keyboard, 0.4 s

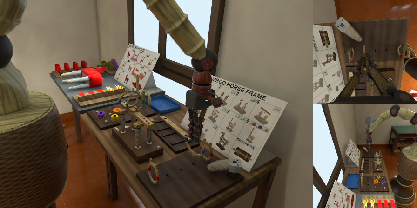R 156 451 711, 0 100 0, -85 0 -53, 5. Base. Camera 1320, 1 42 91, 100 -2 0

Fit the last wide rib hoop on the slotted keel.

> a28 r54 w15 e13 x5
